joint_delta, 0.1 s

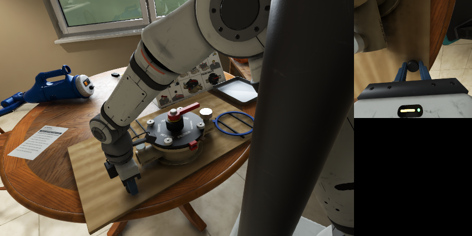R joints -97 29 107 0 44 121, -6 508 38, -1 0 -100, -40 -92 0, 31. Torso joints 355. Base. Camera -214 145 529, 64 51 -57, 56 -82 -10

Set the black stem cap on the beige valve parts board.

R500512504500484501489
